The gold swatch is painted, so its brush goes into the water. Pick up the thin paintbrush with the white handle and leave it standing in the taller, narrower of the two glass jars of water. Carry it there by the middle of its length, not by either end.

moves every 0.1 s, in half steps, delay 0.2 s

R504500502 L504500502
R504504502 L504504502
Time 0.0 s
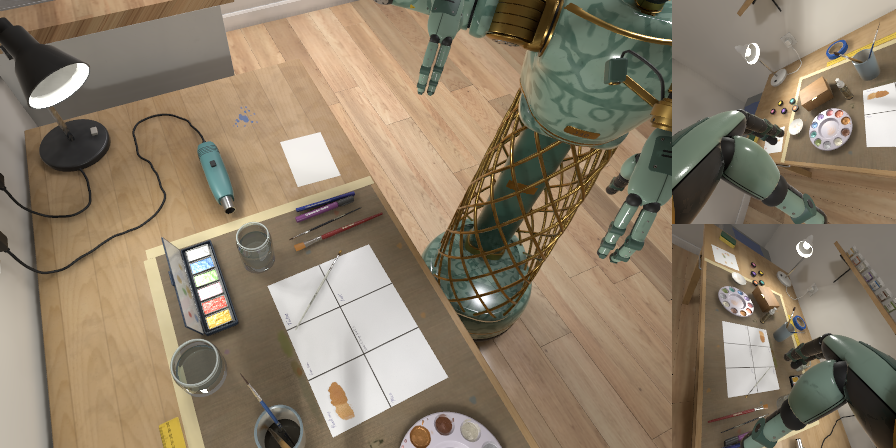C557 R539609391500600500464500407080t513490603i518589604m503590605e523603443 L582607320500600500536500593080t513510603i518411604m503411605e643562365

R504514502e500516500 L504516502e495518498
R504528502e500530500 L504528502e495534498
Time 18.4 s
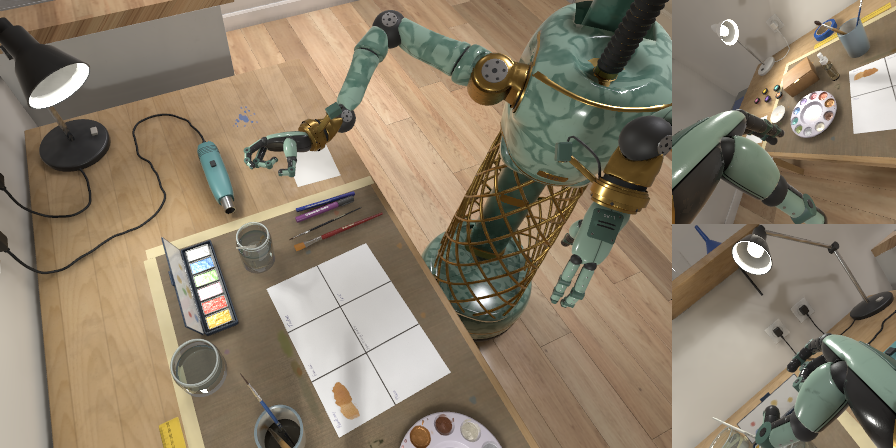C557 R468657378472507404404501528028t513511591i513568592m506536562e529635456 L582639320500600500536500593080t513510603i518411604m503411605e643594365

hold
hold
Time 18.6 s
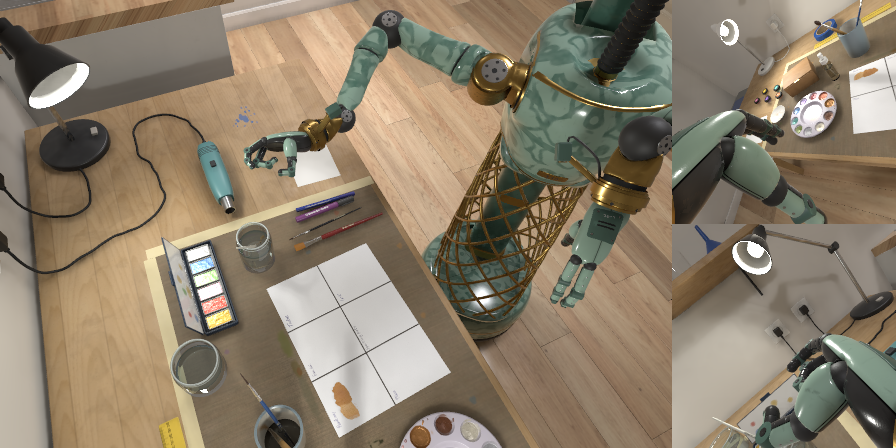C557 R468657378472507404404501528028t513511591i513568592m506536562e529635456 L582639320500600500536500593080t513510603i518411604m503411605e643594365

hold
hold
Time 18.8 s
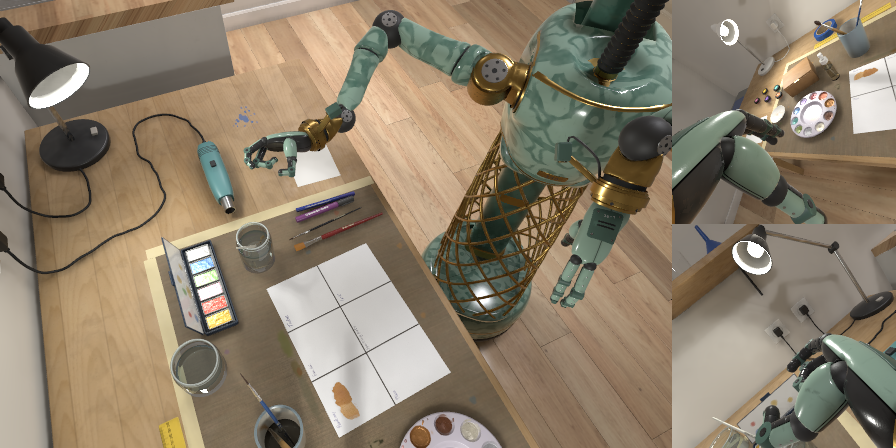C557 R468657378472507404404501528028t513511591i513568592m506536562e529635456 L582639320500600500536500593080t513510603i518411604m503411605e643594365

hold
hold
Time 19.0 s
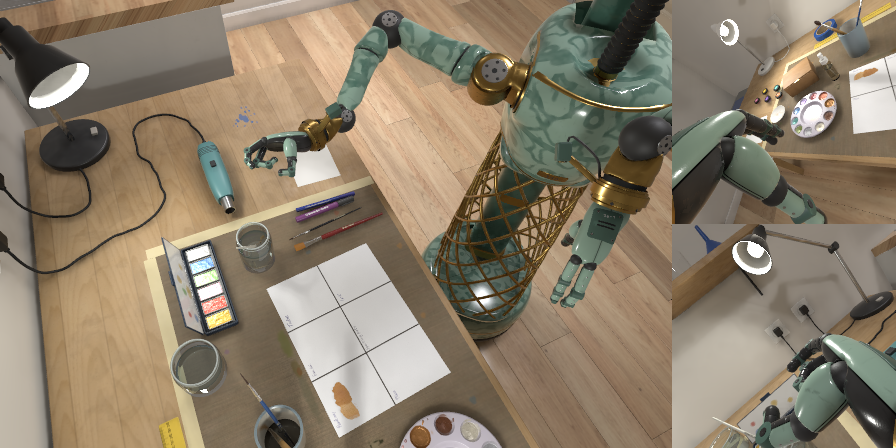C557 R468657378472507404404501528028t513511591i513568592m506536562e529635456 L582639320500600500536500593080t513510603i518411604m503411605e643594365

done
